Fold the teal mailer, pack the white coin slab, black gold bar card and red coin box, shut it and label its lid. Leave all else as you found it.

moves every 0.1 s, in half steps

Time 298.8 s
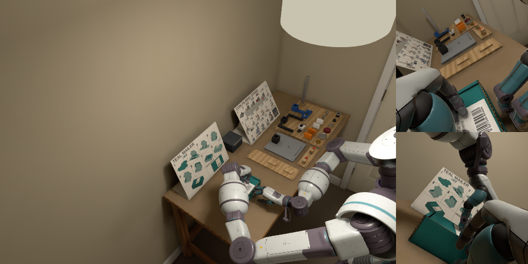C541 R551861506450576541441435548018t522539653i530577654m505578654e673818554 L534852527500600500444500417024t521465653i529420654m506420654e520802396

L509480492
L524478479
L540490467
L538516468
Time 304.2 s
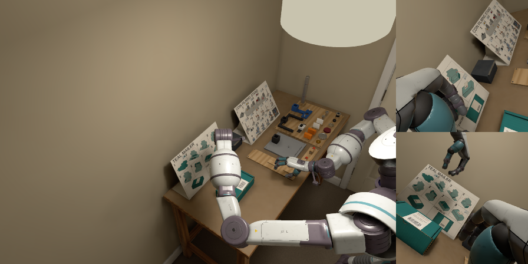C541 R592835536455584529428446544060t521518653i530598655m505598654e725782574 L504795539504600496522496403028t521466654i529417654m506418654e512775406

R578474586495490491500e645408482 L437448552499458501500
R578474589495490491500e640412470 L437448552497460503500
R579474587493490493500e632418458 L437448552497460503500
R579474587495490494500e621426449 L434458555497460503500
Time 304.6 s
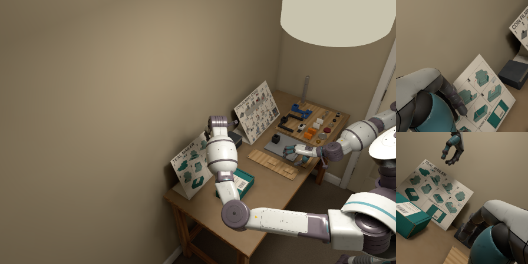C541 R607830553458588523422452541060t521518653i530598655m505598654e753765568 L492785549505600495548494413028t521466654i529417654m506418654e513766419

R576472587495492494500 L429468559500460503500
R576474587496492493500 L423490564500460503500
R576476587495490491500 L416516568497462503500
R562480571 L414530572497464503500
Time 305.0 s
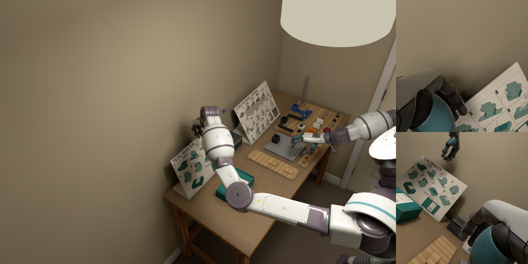C541 R621825567461590519418457537060t521518653i530598655m505598654e773753557 L478783560507600496567492427028t521466654i529417654m506418654e518759436

R532486538497496497500 L416536571498464504500e553464606
R508498509 L431530557498470504500e552464593
L459518532e533478554
Le511496515
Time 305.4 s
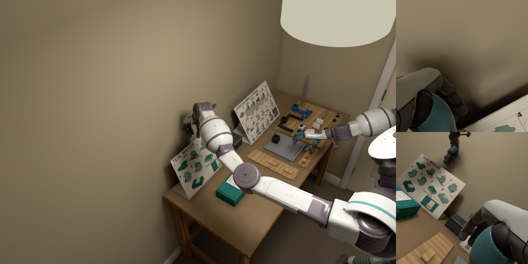C541 R625824572462591517417458536060t521518653i530598655m505598654e778751554 L465789572507600495580491441028t521466654i529417654m506418654e528752455

hold
R500498497
L500504500501500501500
hold
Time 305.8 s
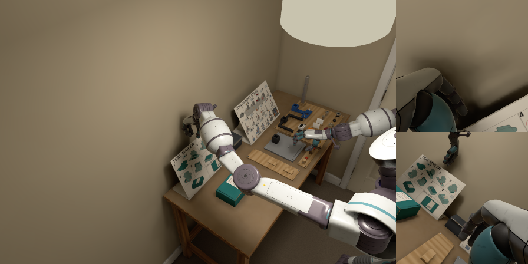C541 R625824572462591517417458536060t521518653i530598655m505598654e778751554 L465788571506600496581493441028t521466654i529417654m506418654e528752454

hold
R500500503
hold
R501500501
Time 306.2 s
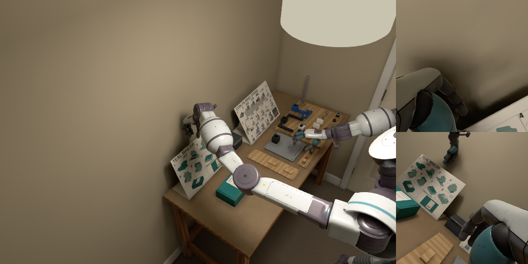C541 R625824573462591517417458536060t521518653i530598655m505598654e778751554 L464789571506600496581493441028t521466654i529417654m506418654e528752454

hold
hold
L497524503
L496548504
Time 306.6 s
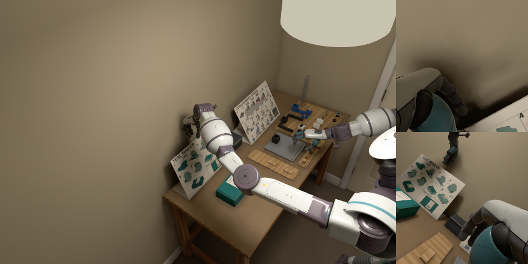C541 R625824573462591517417458536060t521518653i530598655m505598654e778751554 L464789572506600496581493441028t521466654i529417654m506418654e528753454

L494564503
L494558503
L500546500
L507540496
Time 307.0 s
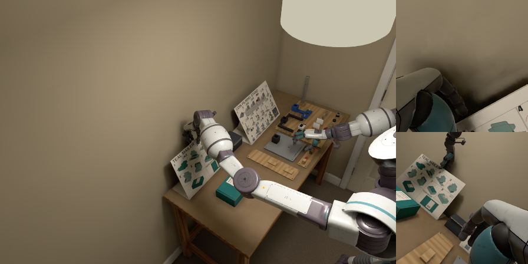C541 R625824573462591517417458536060t521518653i530598655m505598654e778751554 L464801572506600496580493441028t521466654i529417654m506418654e529759454

L507530493
L506522495
L503514497
hold
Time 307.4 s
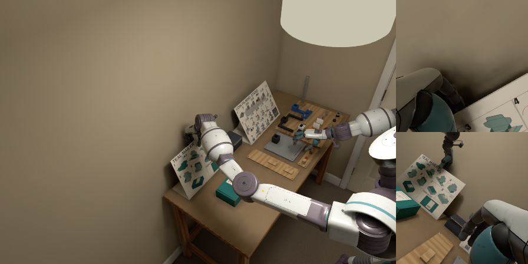C541 R625824573462591517417458536060t521518653i530598655m505598654e778751554 L465806571506600496580493441028t521466654i529417654m506418654e528762452

L500500500
hold
hold
Lt500495500i500503500m500503500
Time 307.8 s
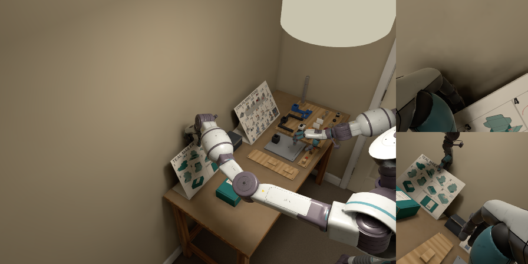C541 R625824573462591517417458536060t521518653i530598655m505598654e778751554 L465806571506600496580493441028t521466654i529417654m506418654e527762452

Lt500493500i500504500m500504500
Li500505500m500504500
Lt500494500i500505500m500504500
Lt500495500i500505500m500504500
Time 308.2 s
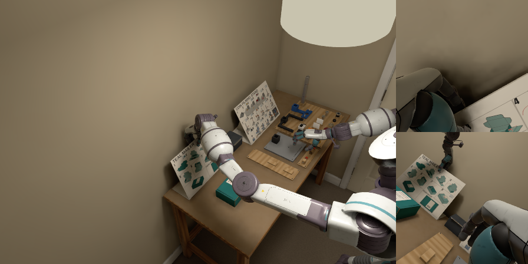C541 R625824573462591517417458536060t521518653i530598655m505598654e778751554 L465806571506600496580493441015t521458654i529423655m506423654e527762452

Lt500495500i500505500m500504500
Lt500495500i500505500m500505500
Lt500495500i500505500m500505500
Lt500495500i500505500m500505500
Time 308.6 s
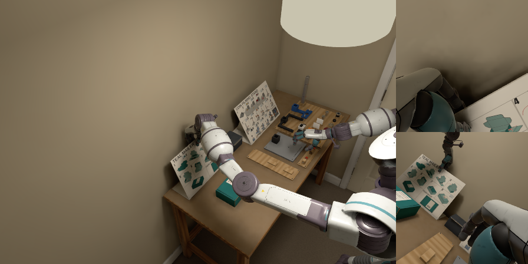C541 R625824573462591517417458536060t521518653i530598655m505598654e778751554 L465806571506600496580493441004t522453654i529429655m506429654e527762452

Lt500497500i500505500m500505500
Lt500500499i500505500m500505500
Lt500492497i500504498m500502499
Lt502479492i500511495m500505497
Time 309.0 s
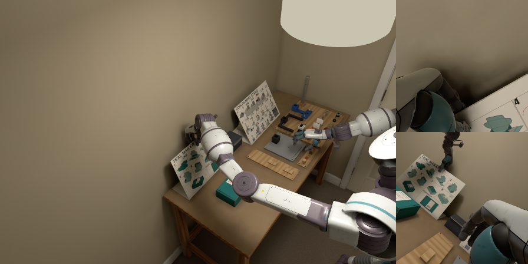C541 R625824573462591517417458536060t521518653i530598655m505598654e778751554 L465806571506600496580493441001t521453654i529433655m506432655e528762452

Lt504467486i500517492m500508495
Lt504466485i499520491m501510495
Lm501510494
Lm501511494
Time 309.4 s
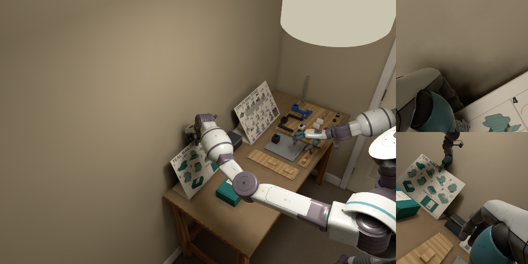C541 R625824573462591517417458536060t521518653i530598655m505598654e778751554 L465806571506600496580493441000t520449653i527432654m506431654e528762452

hold
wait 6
L507496493
L515494487
L521490481
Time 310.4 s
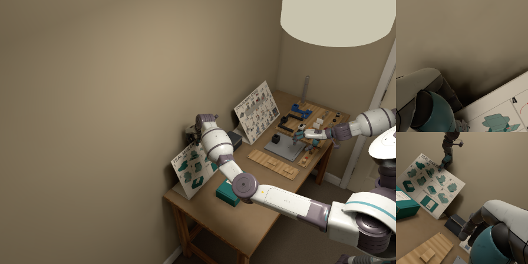C541 R625824573462591517417458536060t521518653i530598655m505598654e778751554 L466806570506600496580493441000t520449653i526432654m506431654e526763450

L524488479e480502466
L528484477
L530478476
L522470483
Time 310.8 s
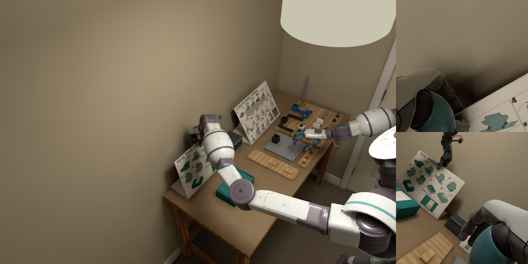C541 R625824573462591517417458536060t521518653i530598655m505598654e778751554 L472803565505600496581494441000t520449653i526433654m506431654e522764443

L512458492
L506444497
L506436497t506469486i503521490
L504430496
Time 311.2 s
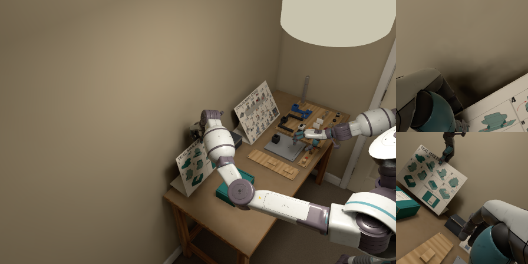C541 R625824573462591517417458536060t521518653i530598655m505598654e778751554 L473793564506600496581493441000t520449653i526433654m506432654e521761442

L506430495
L507436493
L507444493e496468498
L507460493
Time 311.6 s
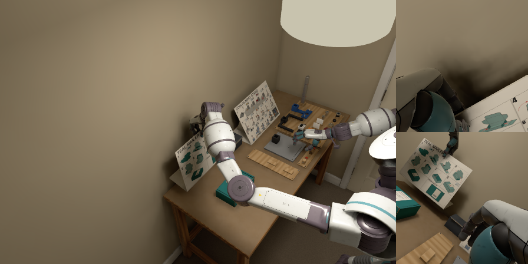C541 R625824573462591517417458536060t521518653i530598655m505598654e778751554 L475781563506600496581493441000t521450653i528433654m506432654e521755442

L507472493
hold
hold
L500498500
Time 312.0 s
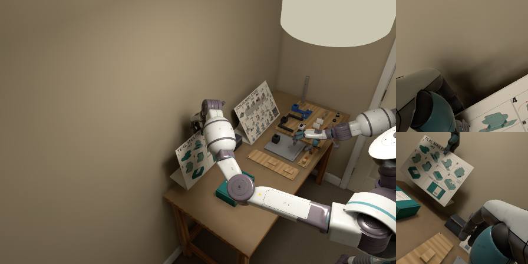C541 R625824573462591517417458536060t521518653i530598655m505598654e778751554 L475777562506600496581493441000t521450653i528433654m506432654e520753442

hold
hold
hold
L512498492
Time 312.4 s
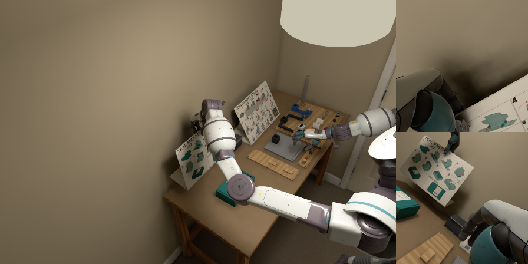C541 R625824573462591517417458536060t521518653i530598655m505598654e778751554 L475777562506600496581493441000t521450653i528433654m506432654e520753442

L523498484
L537500475
L547500466
L562500455
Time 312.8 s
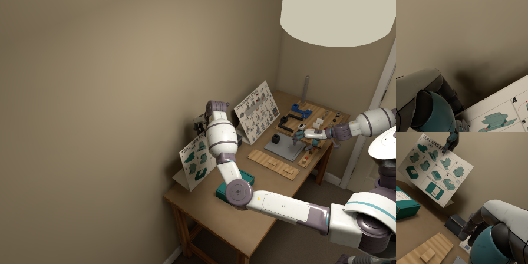C541 R625824573462591517417458536060t521518653i530598655m505598654e778751554 L481778559506600496581493441000t521450653i528433654m506432654e518756436

L573498450e480516448
L581500446e481514450
L581500446e484514452
L582502445e488516457
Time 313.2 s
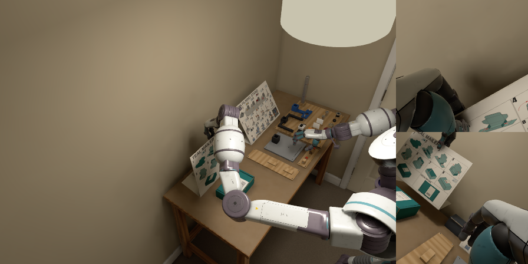C541 R625824573462591517417458536060t521518653i530598655m505598654e778751554 L497778548505600497581494441000t521450653i528433654m506432654e514760425

L581502446e489514461
L581500446e490512466
L581502446e492512470
L581500446e494510473
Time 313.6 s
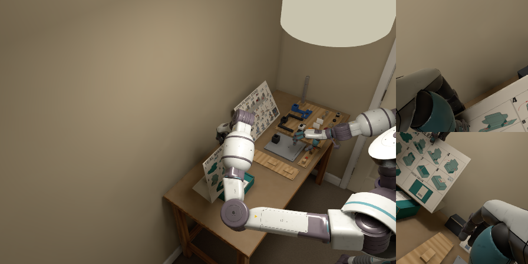C541 R625824573462591517417458536060t521518653i530598655m505598654e778751554 L513779537505600497581494441000t521450653i528433654m506432654e512763417

L581498446e497508476
L581500446e497508479
L581502446e494488476
L581502446e486454467
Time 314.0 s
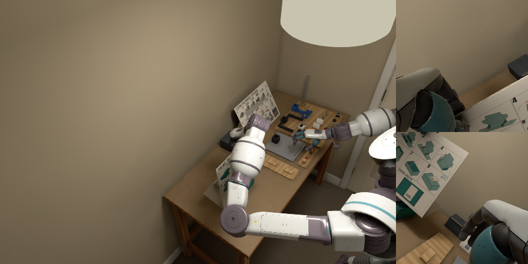C541 R625824573462591517417458536060t521518653i530598655m505598654e778751554 L527779527505600497581494441000t521450653i528433654m506432654e511765411

L581498446e486434467
L582500445e489432470
L581498446t506468486i501520491e491434473
R500500500 L581498446e494440478
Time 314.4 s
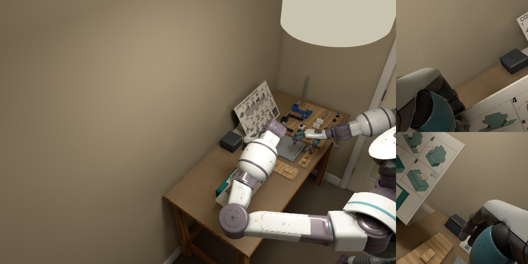C541 R625824573462591517417458536060t521518653i530598655m505598654e778751554 L544779517505600497581494441000t521450653i528433654m506432654e508752404

L579500447e498446489
L570500453t504468485i495516493e499448490
L557500462e500446492
L544498471497500500500e503446497
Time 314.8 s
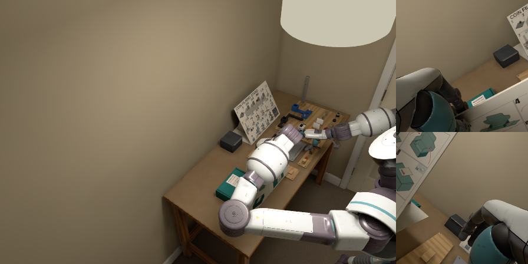C541 R625824573462591517417458536060t521518653i530598655m505598654e778751554 L558780507505600497580494441000t523450653i534434654m506431654e508742402

L532500479i496518492e501464501
L518504490e500484500
L506516497
L499528501i500520491
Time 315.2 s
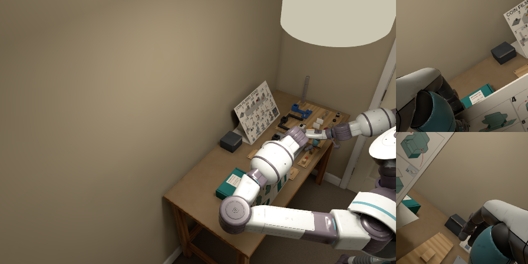C541 R625824573462591517417458536060t521518653i530598655m505598654e778751554 L564781503505600496581493441000t521449653i529433654m506431654e508738402

L500542500
L500550500
L500550500
L500546500i495518492
